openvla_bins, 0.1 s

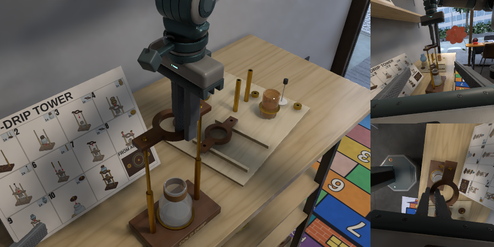R 1 12 707, 0 75 66, -69 -48 54, 15. L -159 187 539, 46 -51 73, 89 31 -34, 128. Camera 1611, 1 -75 -67

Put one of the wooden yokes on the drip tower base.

128 132 132 128 128 128 0 128 128 128 128 128 128 255
